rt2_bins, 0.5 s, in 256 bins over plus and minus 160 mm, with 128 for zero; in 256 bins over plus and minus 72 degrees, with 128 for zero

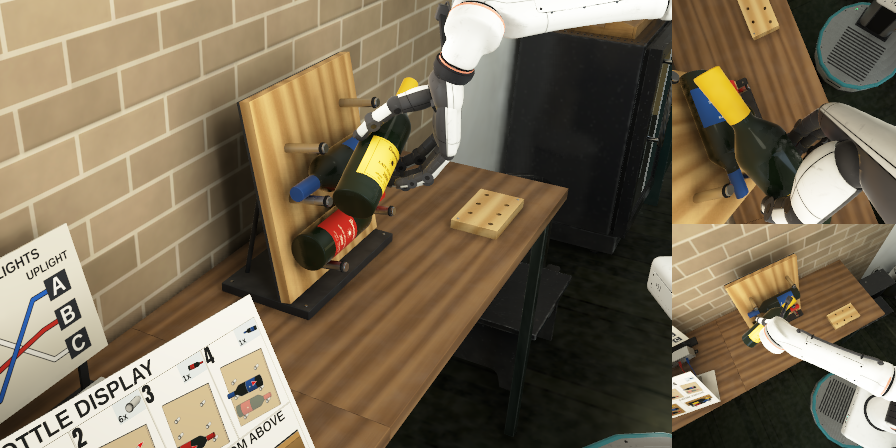R 733 -81 335, 81 -17 -56, -58 -15 -80, 67, tips 22 23 177, 29 111 178, 5 113 178, -18 110 172, -39 106 155. Base. Camera 930 1244 897, -8 -88 -47, -100 8 2

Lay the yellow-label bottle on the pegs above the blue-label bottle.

0 123 82 157 155 111 115 157 128 127 128 128 127 128 128 127 128 128 128 128 128 128 128 128 128 128
